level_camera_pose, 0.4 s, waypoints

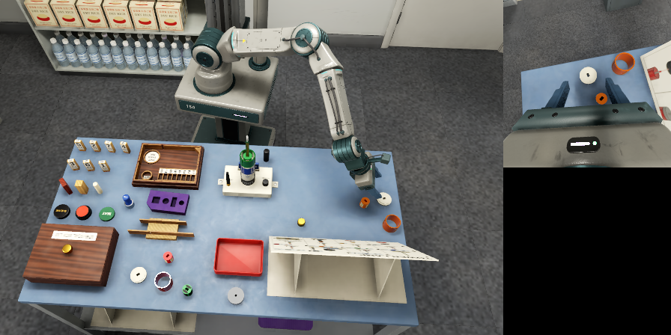R 414 1144 658, 60 79 -9, -16 1 -99, 70. Base. Camera 1234, 0 84 54, 100 0 0
R603786414560579491484501401070 B500500500

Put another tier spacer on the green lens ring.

R614794412561579491485500401070
